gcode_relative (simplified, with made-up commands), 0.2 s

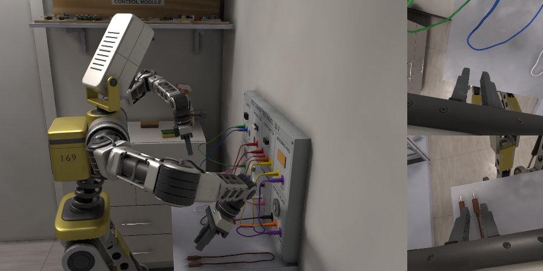R 290 -303 54, -57 5 -82, 8 100 0, 20. L 356 181 148, 19 -3 -98, -12 -99 1, 20. Base. Camera 93 -1163 685, 22 92 -32, 97 -23 1

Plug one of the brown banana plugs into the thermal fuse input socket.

T1 G91 G1 X-8.0 Y0.7 Z-16.0
